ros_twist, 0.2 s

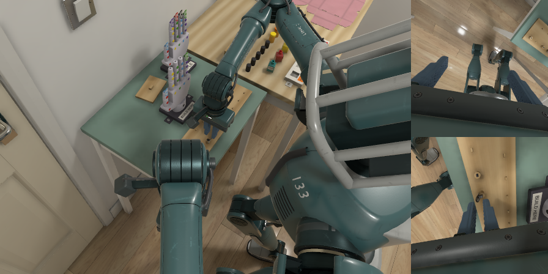R 332 -197 71, 1 0 -100, 96 -30 1, 15. L 316 156 311, 0 0 -100, 0 -100 0, 110. Base. Camera 259 336 877, 9 -53 -84, -97 -25 5

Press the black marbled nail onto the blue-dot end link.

right_twist: {linear: {x: 0.000, y: 0.000, z: 0.000}, angular: {x: 0.00, y: 0.00, z: 0.00}}
right_gripper: {position: 0.015}
left_twist: {linear: {x: 0.000, y: 0.000, z: 0.000}, angular: {x: 0.00, y: 0.00, z: 0.00}}
left_gripper: {position: 0.110}
cmd_vel: {linear: {x: 0.000, y: 0.000}, angular: {z: 0.00}}
